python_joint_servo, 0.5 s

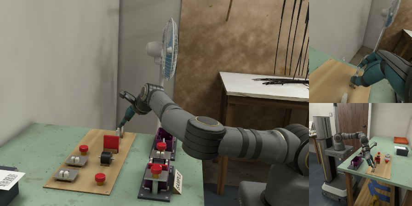R joints -21 83 -93 89 97 46 30, 571 -323 58, 56 -2 -83, -3 -100 0, 15, tips 13 20 105, 13 59 105, 5 37 62. Torso joints 436. Base. Camera 386 771 485, 6 -95 -30, -99 -8 6
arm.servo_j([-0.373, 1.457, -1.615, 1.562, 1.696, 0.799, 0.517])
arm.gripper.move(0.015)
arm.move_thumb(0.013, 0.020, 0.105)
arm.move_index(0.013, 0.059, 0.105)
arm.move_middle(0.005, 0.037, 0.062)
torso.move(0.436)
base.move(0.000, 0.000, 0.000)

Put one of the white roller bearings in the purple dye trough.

arm.servo_j([-0.368, 1.446, -1.658, 1.551, 1.677, 0.841, 0.530])
arm.gripper.move(0.000)
arm.move_thumb(0.014, 0.037, 0.100)
arm.move_index(0.015, 0.041, 0.100)
arm.move_middle(0.005, 0.037, 0.056)
